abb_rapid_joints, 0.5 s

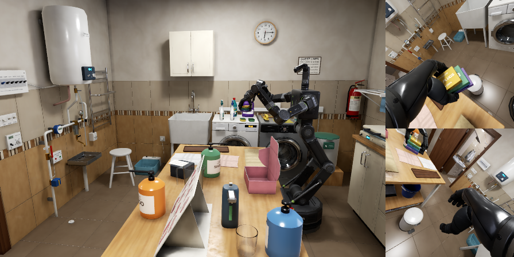R joints 66 58 -34 120 78 -78 18, 450 -202 1212, 21 15 -97, 79 55 26, 64, tips 15 7 124, 21 87 125, 4 86 125, -12 88 121, -27 89 109. L joints 66 32 -24 90 67 -100 3, 532 200 1183, -6 -11 -99, -82 57 -2, 52, tips 16 -12 124, 21 -79 125, 4 -79 125, -13 -79 122, -28 -76 109. Torso joints 373. Base. Camera 794 2429 1537, 9 -97 -23, -100 -9 -1
T_ROB_R: MoveAbsJ [65.7,57.5,-34.0,119.5,77.9,-77.5,18.3], vmax, fine, tool0;
T_ROB_R: g_MoveTo 64.4;
T_ROB_R: Set_thumb [15.2,7.0,123.9];
T_ROB_R: Set_index [21.0,86.6,125.2];
T_ROB_R: Set_middle [3.7,86.2,125.2];
T_ROB_R: Set_ring [-12.4,87.5,121.5];
T_ROB_R: Set_little [-27.2,89.5,109.0];
T_ROB_L: MoveAbsJ [66.0,31.7,-24.0,89.9,66.6,-100.1,2.7], vmax, fine, tool0;
T_ROB_L: g_MoveTo 51.7;
T_ROB_L: Set_thumb [15.6,-12.3,124.2];
T_ROB_L: Set_index [21.0,-79.1,125.3];
T_ROB_L: Set_middle [4.5,-79.0,125.2];
T_ROB_L: Set_ring [-12.5,-79.0,122.2];
T_ROB_L: Set_little [-27.8,-75.6,109.2];
Set_torso [373.3];
Set_base [0.0,0.0,0.0];

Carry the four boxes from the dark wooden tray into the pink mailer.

T_ROB_R: MoveAbsJ [65.6,57.5,-34.0,119.5,77.9,-77.5,18.3], vmax, fine, tool0;
T_ROB_R: Set_thumb [15.3,7.1,123.9];
T_ROB_R: Set_index [21.0,87.2,124.9];
T_ROB_R: Set_middle [3.7,85.8,125.1];
T_ROB_R: Set_ring [-12.3,87.1,121.2];
T_ROB_R: Set_little [-27.8,89.5,108.9];
T_ROB_L: MoveAbsJ [66.1,31.7,-24.1,89.8,66.6,-100.1,2.7], vmax, fine, tool0;
T_ROB_L: g_MoveTo 36.7;
T_ROB_L: Set_thumb [15.7,-36.4,120.2];
T_ROB_L: Set_index [20.2,-65.7,123.6];
T_ROB_L: Set_middle [4.8,-71.0,123.2];
T_ROB_L: Set_ring [-12.1,-75.9,121.9];
T_ROB_L: Set_little [-27.9,-76.3,109.3];
Set_base [0.9,21.3,0.0];
